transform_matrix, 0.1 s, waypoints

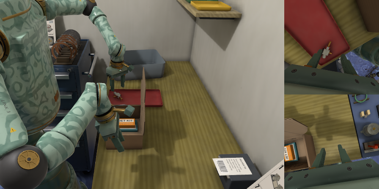R 393 -204 942, 35 -1 -94, -4 -100 0, 40. L 386 289 888, -1 -1 -100, -77 -64 2, 59. Base. Camera 391 -804 1507, 10 85 -52, 99 -10 3
right matrix: 0.937 -0.043 0.346 0.393 -0.041 -0.999 -0.015 -0.204 0.346 0.000 -0.938 0.942; gripper: 0.040
left matrix: 0.639 -0.769 -0.011 0.386 -0.769 -0.639 -0.013 0.289 0.003 0.017 -1.000 0.888; gripper: 0.059
base: 0.000 0.000 0.000

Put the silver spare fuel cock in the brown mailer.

right matrix: 0.936 -0.043 0.350 0.393 -0.040 -0.999 -0.017 -0.204 0.350 0.001 -0.937 0.942
left matrix: 0.495 -0.869 -0.008 0.382 -0.869 -0.495 -0.009 0.318 0.004 0.011 -1.000 0.881
